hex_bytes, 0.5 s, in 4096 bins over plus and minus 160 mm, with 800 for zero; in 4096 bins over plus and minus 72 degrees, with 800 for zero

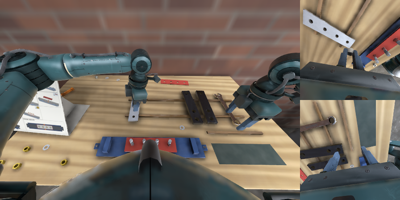R 330 328 219, 0 100 0, -2 0 -100, 68. L -68 346 294, -19 98 -5, 31 1 -95, 17. Base. Head 0 46. Camera 455, 0 72 70, 100 0 0

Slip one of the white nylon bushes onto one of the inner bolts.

80080080080080080062784BAD37F57717545E5FF6800800800800800
